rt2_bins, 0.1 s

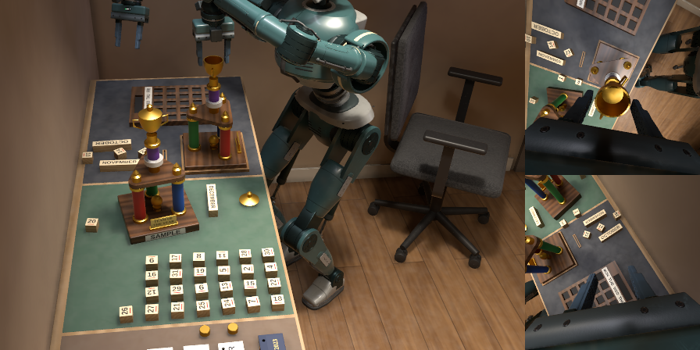R 468 -403 276, 36 30 -88, 64 -77 0, 54. L 377 -62 337, 0 -1 -100, -92 40 0, 67. Base. Camera 1368 1315 1202, -52 -60 -60, -77 63 4

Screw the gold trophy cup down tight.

0 128 128 128 128 128 128 129 128 128 129 128 128 163 100 128 128 128
